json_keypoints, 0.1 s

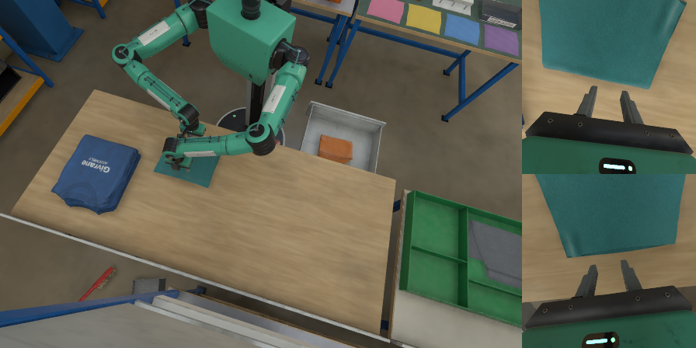R 485 -16 921, 0 0 -100, 34 -94 0, 41. L 650 39 924, 1 0 -100, -35 94 0, 41. Base. Camera 904 555 2123, -35 -15 -93, -56 82 8
{"right": {"points": [485.3, -16.5, 1040.9, 474.9, 13.0, 921.0, 496.0, -44.7, 920.7]}, "left": {"points": [649.6, 38.7, 1044.5, 639.7, 67.5, 924.4, 661.2, 10.0, 924.5]}, "base": [0.0, 0.0, 0.000]}

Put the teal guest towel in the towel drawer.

{"right": {"points": [485.9, -15.7, 1040.6, 475.4, 13.5, 920.7, 496.6, -44.2, 920.6]}, "left": {"points": [650.1, 39.5, 1044.1, 640.2, 68.0, 924.0, 661.7, 10.6, 924.2]}, "base": [-2.8, -3.9, -0.034]}
